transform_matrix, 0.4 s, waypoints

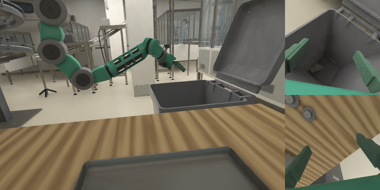R 472 68 1138, -1 3 -100, -54 -84 -2, 104. L -187 816 980, -39 70 -60, 87 49 0, 104. Camera 744 531 1157, -94 6 -33, 9 99 -6
right matrix: 0.843 -0.538 -0.007 0.472 -0.537 -0.843 0.031 0.068 -0.023 -0.022 -1.000 1.138; gripper: 0.104
left matrix: -0.296 0.873 -0.388 -0.187 0.525 0.488 0.697 0.816 0.798 0.002 -0.603 0.980; gripper: 0.104

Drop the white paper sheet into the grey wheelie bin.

done
